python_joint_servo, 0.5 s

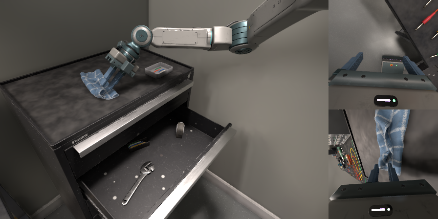R joints 0 50 89 77 -52 46, 582 -501 353, 61 35 -70, -58 -41 -71, 24. L joints 43 0 59 0 -103 0, 724 239 343, 0 0 -100, 0 -100 0, 110. Torso joints 930. Camera 435 113 715, -8 -78 -61, -100 7 5
right.servo_j([0.006, 0.874, 1.561, 1.344, -0.910, 0.811])
right.gripper.move(0.024)
left.servo_j([0.755, 0.000, 1.038, -0.001, -1.791, 0.000])
left.gripper.move(0.110)
torso.move(0.930)

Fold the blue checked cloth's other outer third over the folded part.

right.servo_j([0.053, 0.809, 1.520, 1.292, -0.939, 0.790])
left.servo_j([0.754, 0.000, 1.039, -0.001, -1.792, 0.000])
